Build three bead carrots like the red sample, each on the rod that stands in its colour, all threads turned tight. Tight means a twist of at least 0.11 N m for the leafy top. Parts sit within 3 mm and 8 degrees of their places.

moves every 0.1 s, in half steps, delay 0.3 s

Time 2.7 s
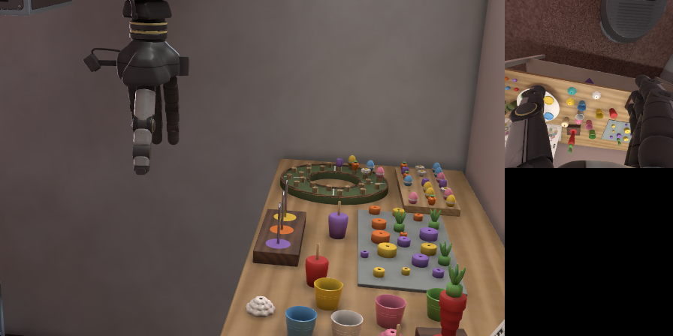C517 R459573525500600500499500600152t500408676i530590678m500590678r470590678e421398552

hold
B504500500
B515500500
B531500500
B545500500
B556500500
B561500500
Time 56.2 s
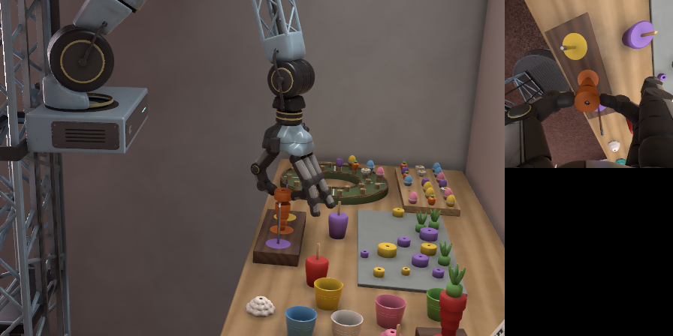C517 R523629625500600500586500448037t500466657i530603673m500526660r470594676e482453645

hold
hold
Rt500504499i500504498m500493498
R500500500t500501500i500501499m500498500
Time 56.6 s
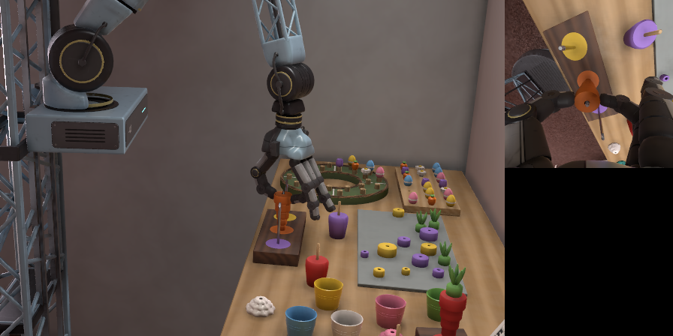C517 R523630625500600500586500448037t500466657i530603673m500527660r470594676e483454644

R500502500t500499500i500499500m500501500
Ri500499501
R500498500t500499500i500496502
R500492500t500499500m500501500
R501476499t500497500i500501500m500504499r500504498
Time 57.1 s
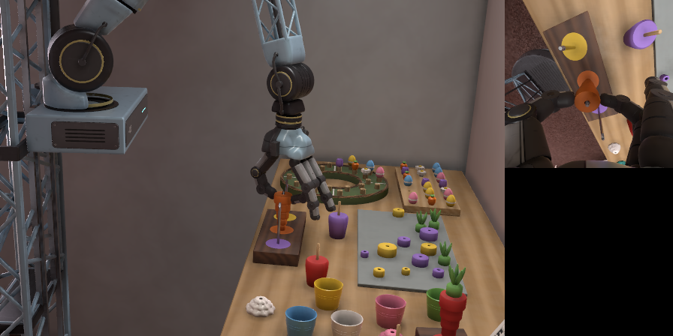C517 R523630625500600500586500448038t500466658i530604673m500527661r470594676e483454644

R503460497t500493506i500509495m500509502r500513494
R510444491t500495506i500516489m500508503r500517491
R522438483t500498503i500515489m500505503r500516490
R545452469t500502499i500509493r500516489e484490509
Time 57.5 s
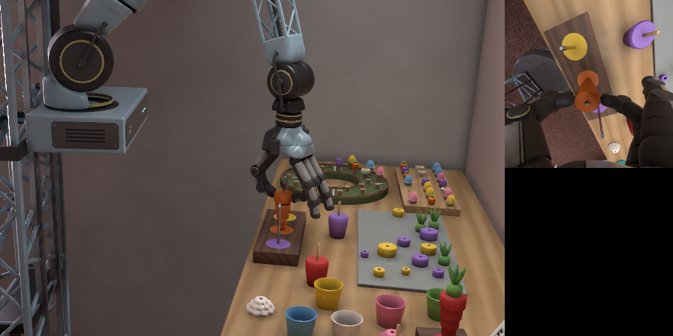C517 R523629625500600500586500448042t500464657i530601674m500529660r470595676e482453644

R564476458499502501500i500508494r500514490
R583506446499504501500i500505496
R595526435i500505496r500504496
R601538430500502500500i500506495r500502498
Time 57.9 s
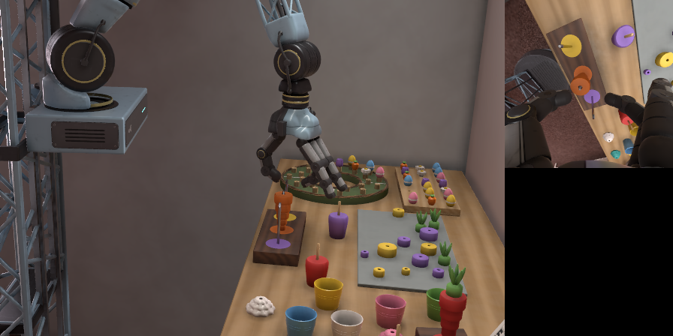C517 R528617622500600500586500448054t500460662i530614666m500537663r470614665e475448645

R604544430501504499500i500506494r500503497
R605548431r500505496
R602548428500502497500i500503497
R601548430499502499500i500503497r500503497
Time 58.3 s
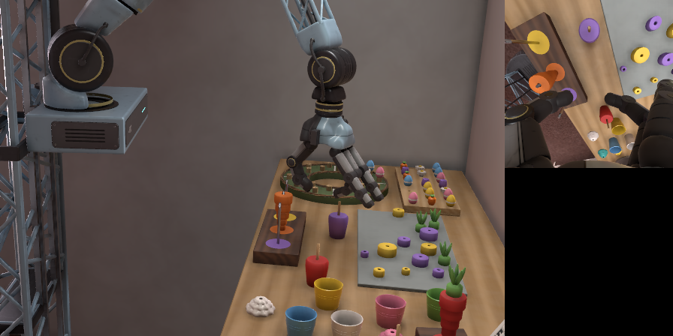C517 R546621609499600500585501447052t500462661i530620661m500537663r470621660e488457642

R599548434500504497500i500503497
R593548439i500503497e562580467
R583546443500502497500i500503497e552576471
R564536458i500503497e539562475
